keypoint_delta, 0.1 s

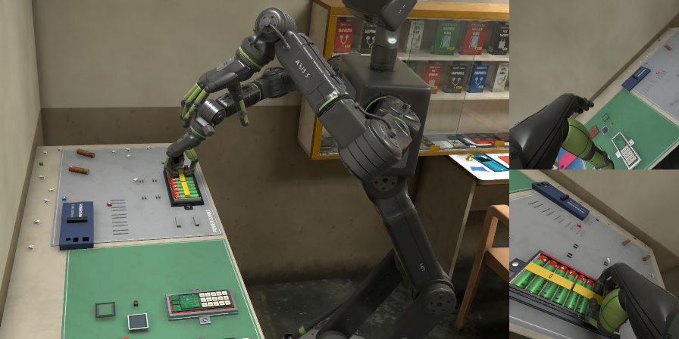R -167 816 1649, 8 99 -8, -99 7 -15, 4, tips 17 33 106, 19 59 107, 7 45 63, -10 43 56, -22 41 51. L -47 428 1135, 0 100 0, 100 0 7, 96, tips 15 12 123, 21 -106 124, 4 -106 125, -13 -107 122, -28 -104 102. Base. Camera 840, 3 43 90, 100 -7 0

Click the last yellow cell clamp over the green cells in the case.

R500503500495500499504499501i500500500m500500500r500500500l501500500 L499500500 B500500500
